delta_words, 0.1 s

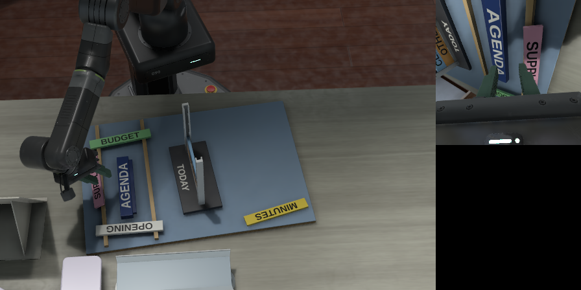R -314 1539 1034, 47 84 27, -84 52 -17, 33. Camera 1619, -1 81 59, 100 1 0

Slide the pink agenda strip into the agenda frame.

R left 24 down 16 near 8 tipnear 1 ccw 2 tipleft 6
